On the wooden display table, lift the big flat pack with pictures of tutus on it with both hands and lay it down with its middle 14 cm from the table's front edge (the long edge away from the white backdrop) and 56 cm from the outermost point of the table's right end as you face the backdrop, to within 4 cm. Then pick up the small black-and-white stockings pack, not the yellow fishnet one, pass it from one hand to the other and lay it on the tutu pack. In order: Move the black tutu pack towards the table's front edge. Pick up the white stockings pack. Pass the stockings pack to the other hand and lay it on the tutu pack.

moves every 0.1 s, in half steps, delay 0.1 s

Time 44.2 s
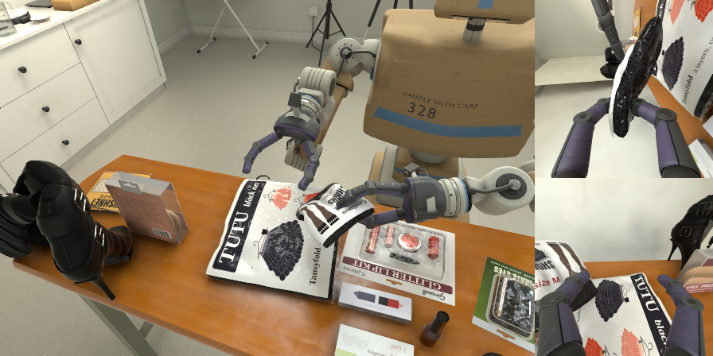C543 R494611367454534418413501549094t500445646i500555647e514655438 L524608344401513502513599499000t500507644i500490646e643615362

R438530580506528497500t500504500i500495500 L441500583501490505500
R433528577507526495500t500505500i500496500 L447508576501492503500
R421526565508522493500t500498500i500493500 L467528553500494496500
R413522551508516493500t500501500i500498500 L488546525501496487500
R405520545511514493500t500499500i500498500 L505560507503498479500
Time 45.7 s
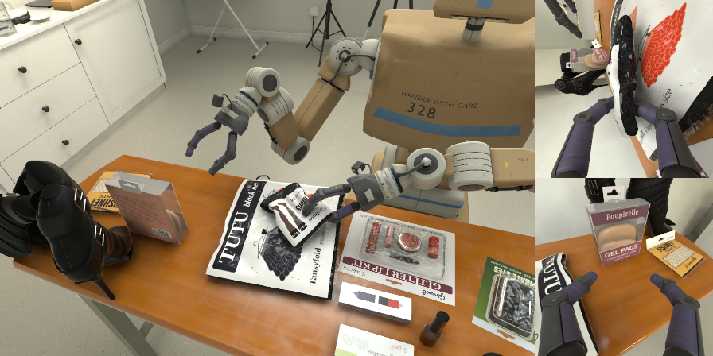C543 R455625395437550441431500573078t500452646i500547647e509657448 L515635360409541494540591503001t500508645i500491646e634618370

Lt500489495
hold
hold
hold
hold
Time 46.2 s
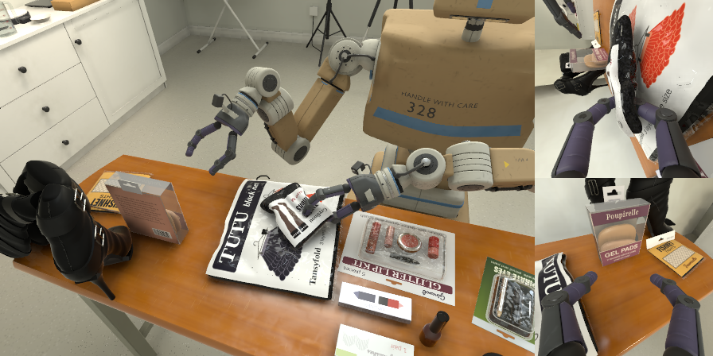C543 R455625395437550441431500573078t500452646i500547647e509657448 L515635360409541494541591503001t500508645i500491646e634618370

hold
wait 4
L504494500
L506490501t500493496i500513494
L506486501t500504499i500499499
L508484502t500514501i500487501
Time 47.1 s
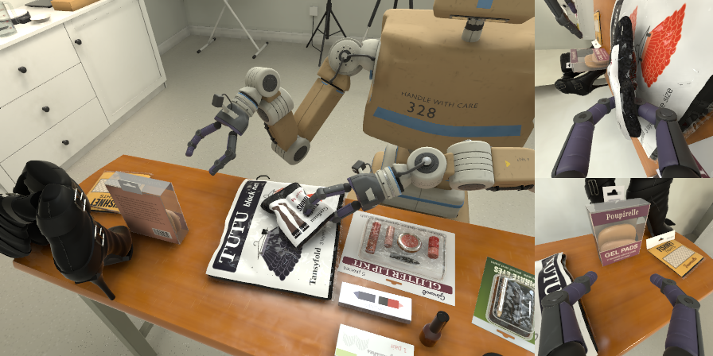C543 R455625395437550441431500573078t500452646i500547647e509657448 L515634360409541494541591502001t500510645i500492645e634618369

L517484503501498498500t500516501i500483502
L529486503503498495500t500515501i500483502
L542490503506498494500t500510500i500491501
L553490505507498492500t500506500i500497500e527498476
L559486506509496492500
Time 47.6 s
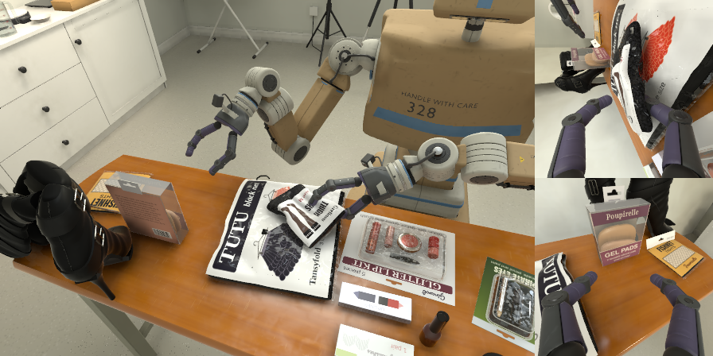C543 R455625395437550441431500573078t500452646i500547647e509657448 L523632360411544493544590506038t500530646i500475647e639618366

L560478504514492492500t500506500i500493500
L559466506522488494500t500509500i500487500
L559454506527486497500t500507500
L559448506531484499500
L559446506532484500500
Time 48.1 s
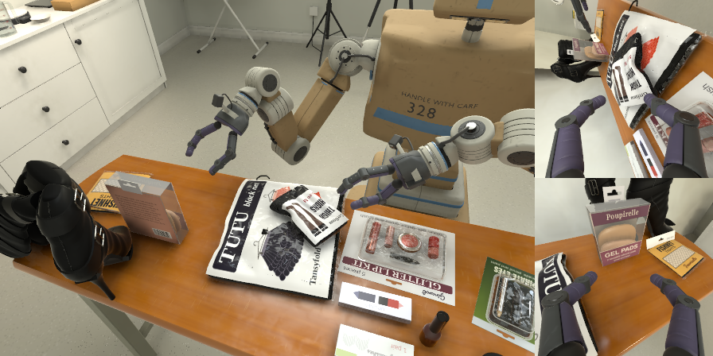C543 R455625395437550441431500573078t500452646i500547647e509657447 L537624361413549493546585525057t500538646i500464647e644617362

L559444506532482500500e526464478
L553448505530484501500e533450475
L542458503523488500500e531452478
L529470503516492500500e522464485
L517484503e514478492
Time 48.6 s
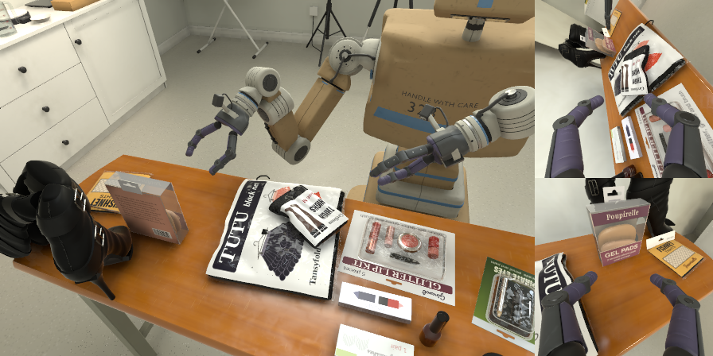C543 R455625395437550441431500573078t500452646i500547647e509657448 L550612362413550493539576552059t500538646i500462647e652607356

hold
hold
hold
hold
hold
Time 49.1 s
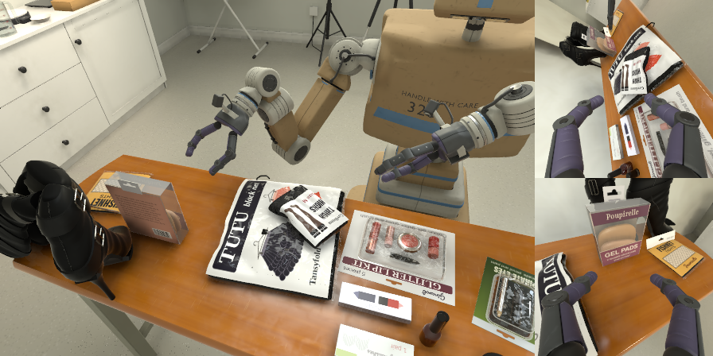C543 R455625395437550441431500573078t500452646i500547647e509657448 L550612362414550493539575553059t500538646i500462647e653606356

hold
hold
hold
hold
